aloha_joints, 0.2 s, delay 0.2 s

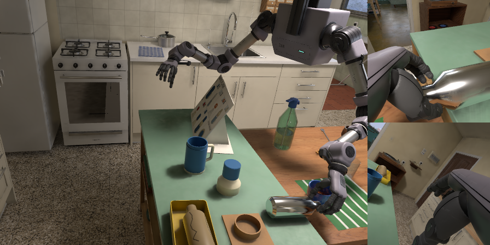R joints 21 29 96 77 -60 -44, 619 -281 1080, 41 40 -82, 58 58 57, 96, tips 15 -13 123, 26 104 125, 5 106 125, -16 107 122, -40 103 103. L joints -15 34 89 -3 -34 101, 451 528 872, 52 -24 -82, -42 -91 0, 49, tips 15 -16 124, 23 -80 126, 5 -80 125, -14 -80 122, -35 -80 109. Torso joints 556. Base. Camera 1342 899 1582, -51 -72 -46, -84 54 8
[-0.266, 0.599, 1.556, -0.055, -0.601, 1.756, 0.51, 0.015, -0.016, 0.124, 0.023, -0.080, 0.126, 0.005, -0.080, 0.125, -0.014, -0.080, 0.122, -0.035, -0.080, 0.109, 0.372, 0.503, 1.670, 1.344, -1.047, -0.763, 1.00, 0.015, -0.013, 0.123, 0.026, 0.104, 0.125, 0.005, 0.106, 0.125, -0.016, 0.107, 0.122, -0.040, 0.103, 0.103, 0.556, 0.000, 0.000, 0.000]

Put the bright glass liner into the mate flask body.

[-0.238, 0.567, 1.519, -0.071, -0.588, 1.735, 0.52, 0.015, -0.014, 0.124, 0.023, -0.080, 0.126, 0.005, -0.079, 0.125, -0.014, -0.080, 0.122, -0.035, -0.080, 0.109, 0.372, 0.504, 1.669, 1.346, -1.048, -0.764, 1.00, 0.015, -0.013, 0.123, 0.026, 0.106, 0.125, 0.005, 0.106, 0.125, -0.016, 0.106, 0.121, -0.039, 0.102, 0.103, 0.556, 0.000, 0.000, 0.000]
